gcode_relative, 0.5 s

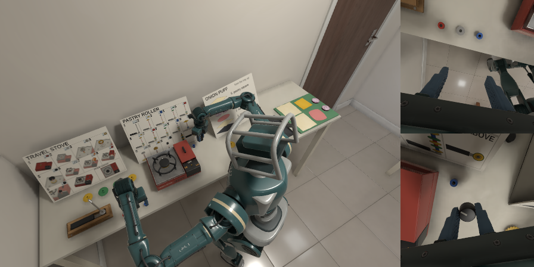R 455 -137 97, 1 0 -100, 8 -100 0, 29. L 401 397 161, 1 0 -100, -40 -92 -1, 69. Base. Camera -83 479 1101, 43 -49 -76, -79 -61 -5

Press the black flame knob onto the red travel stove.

T1 G91 G1 X-37.8 Y105.9 Z43.0 A0.2 B0.2 C-40.5 S0.0
